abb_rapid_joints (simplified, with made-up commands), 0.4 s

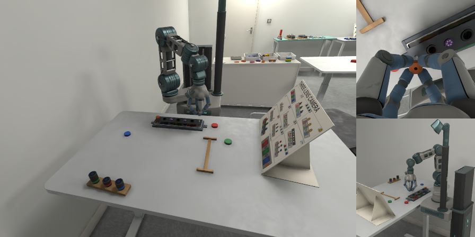R joints 57 -107 -4 123 0 60 -150, 337 78 105, 1 1 -100, -95 -33 -1, 18, tips 0 -18 157, 19 0 156, 0 19 157, -19 0 157. Torso joints 578. Base. Camera 1165 189 568, -82 -23 -52, -23 97 -7
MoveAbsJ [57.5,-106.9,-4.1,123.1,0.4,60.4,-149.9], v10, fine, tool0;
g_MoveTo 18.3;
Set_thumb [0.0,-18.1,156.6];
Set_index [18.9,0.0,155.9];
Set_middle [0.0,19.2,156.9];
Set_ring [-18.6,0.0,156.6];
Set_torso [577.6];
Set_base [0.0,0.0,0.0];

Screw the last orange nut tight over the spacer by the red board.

MoveAbsJ [56.9,-107.7,-5.0,123.8,0.0,61.1,-152.0], v30, fine, tool0;
g_MoveTo 3.7;
Set_thumb [0.0,-4.4,150.0];
Set_index [1.0,0.0,146.5];
Set_middle [0.0,-1.5,145.5];
Set_ring [1.7,0.0,145.6];
